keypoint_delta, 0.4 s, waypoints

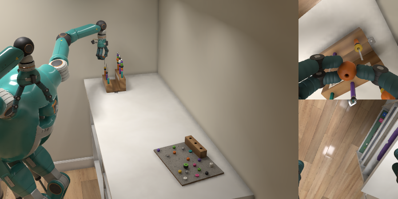R -463 606 1235, -1 100 0, 71 0 70, 126, tips 0 -75 146, 12 74 147, -12 74 147. L -319 782 2306, 1 100 -1, 38 0 93, 15, tips 0 17 129, 12 -15 131, -12 -15 131. Base. Camera 1772, 0 43 90, 100 0 0

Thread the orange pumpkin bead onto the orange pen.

R500500500499500500500501500 L503501509493501487504501513t500498499i500502499m500502499 B500500500
